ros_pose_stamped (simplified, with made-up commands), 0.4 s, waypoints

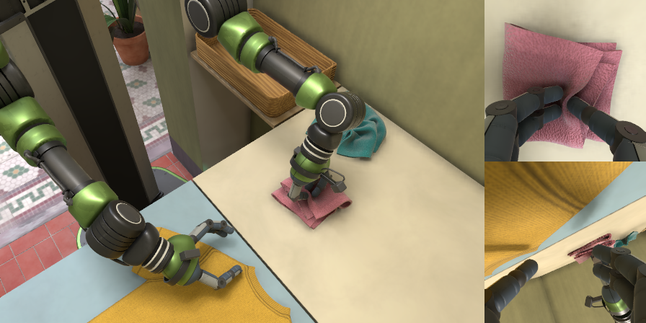R 478 -148 45, 41 74 -53, -73 61 29, 60, tips 0 -39 146, 12 38 147, -12 38 147. L 544 72 31, 4 12 -99, -32 -94 -13, 4, tips 0 11 143, 12 -11 145, -12 -11 145. Base. Camera 683 -412 776, -33 51 -79, 84 54 0
right_pose: {position: {x: 0.4780, y: -0.1475, z: 0.0449}, orientation: {x: -0.307, y: 0.821, z: 0.315, w: 0.365}}
right_gripper: {position: 0.0601}
right_thumb: {thumb_x: 0.0000, thumb_y: -0.0393, thumb_z: 0.1457}
right_index: {index_x: 0.0115, index_y: 0.0379, index_z: 0.1467}
right_middle: {middle_x: -0.0115, middle_y: 0.0379, middle_z: 0.1465}
left_pose: {position: {x: 0.5444, y: 0.0716, z: 0.0311}, orientation: {x: -0.984, y: 0.163, z: -0.012, w: 0.064}}
left_gripper: {position: 0.0043}
left_thumb: {thumb_x: 0.0000, thumb_y: 0.0106, thumb_z: 0.1430}
left_index: {index_x: 0.0115, index_y: -0.0109, index_z: 0.1448}
left_middle: {middle_x: -0.0115, middle_y: -0.0107, middle_z: 0.1447}
base: {forward: 0.0000, left: 0.0000, turn_left: 0.000}

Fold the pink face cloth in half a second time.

right_pose: {position: {x: 0.4778, y: -0.1477, z: 0.0449}, orientation: {x: -0.307, y: 0.821, z: 0.315, w: 0.365}}
right_gripper: {position: 0.0607}
right_thumb: {thumb_x: 0.0000, thumb_y: -0.0396, thumb_z: 0.1457}
right_index: {index_x: 0.0115, index_y: 0.0383, index_z: 0.1468}
right_middle: {middle_x: -0.0115, middle_y: 0.0384, middle_z: 0.1466}
left_pose: {position: {x: 0.5441, y: 0.0708, z: 0.0325}, orientation: {x: -0.984, y: 0.163, z: -0.012, w: 0.064}}
left_gripper: {position: 0.0000}
left_thumb: {thumb_x: 0.0000, thumb_y: 0.0066, thumb_z: 0.1418}
left_index: {index_x: 0.0115, index_y: -0.0074, index_z: 0.1439}
left_middle: {middle_x: -0.0115, middle_y: -0.0074, middle_z: 0.1437}
base: {forward: 0.0000, left: -0.0002, turn_left: 0.000}
